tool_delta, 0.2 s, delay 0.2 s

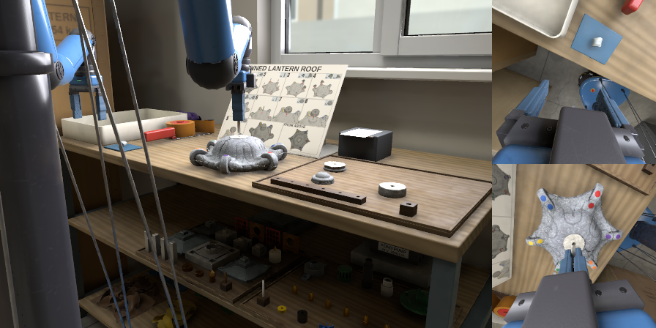R -22 161 1129, 0 100 0, -17 0 -98, 7. L -491 175 1285, 0 100 0, 90 0 -44, 94. Base. Camera 296, 0 25 97, 100 1 0

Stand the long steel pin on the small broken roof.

R499500512500500500494 L500500500 B500500500
